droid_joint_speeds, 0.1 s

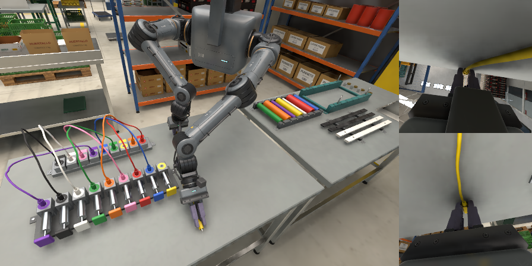R joints 99 -4 -129 93 -65 21 -47, 368 -49 16, -23 -26 -94, 76 -65 0, 15. L joints 79 4 -125 37 -59 -35 1, 729 287 18, 55 61 -57, -75 67 0, 14. Torso joints 446. Base. Camera 1011 383 678, -69 -32 -65, -47 88 7

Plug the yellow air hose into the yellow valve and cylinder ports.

[0.00, 0.00, 0.00, 0.00, 0.00, 0.00, 0.00, 1.00, 0.00, 0.00, 0.00, 0.00, 0.00, 0.00, 0.00, 1.00, 0.000, 0.000, 0.000, 0.00]
